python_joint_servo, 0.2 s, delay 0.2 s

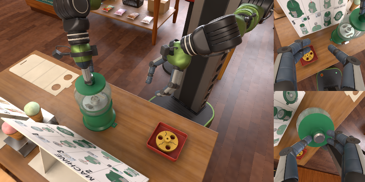R joints -16 36 57 21 -72 133, 671 -32 1044, -9 -15 -98, -50 -85 18, 36, tips 0 -27 145, 12 26 146, -12 26 147. L joints 8 -4 108 50 -85 61, 556 178 1073, 61 -12 -79, -19 -98 0, 44, tips 0 31 145, 12 -30 147, -12 -30 147. Torso joints 835. Base. Camera 873 437 1502, -45 -49 -75, -74 67 0
right.servo_j([-0.275, 0.630, 0.994, 0.374, -1.252, 2.324])
right.gripper.move(0.036)
right.move_thumb(0.000, -0.027, 0.145)
right.move_index(0.012, 0.026, 0.146)
right.move_middle(-0.012, 0.026, 0.147)
left.servo_j([0.147, -0.065, 1.887, 0.872, -1.492, 1.063])
left.gripper.move(0.044)
left.move_thumb(0.000, 0.031, 0.145)
left.move_index(0.012, -0.030, 0.147)
left.move_middle(-0.012, -0.030, 0.147)
torso.move(0.835)
base.move(0.000, 0.000, 0.000)

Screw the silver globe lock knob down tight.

right.servo_j([-0.264, 0.772, 0.740, 0.500, -1.689, 1.257])
right.gripper.move(0.037)
right.move_thumb(0.000, -0.027, 0.146)
right.move_index(0.012, 0.027, 0.146)
right.move_middle(-0.012, 0.027, 0.146)
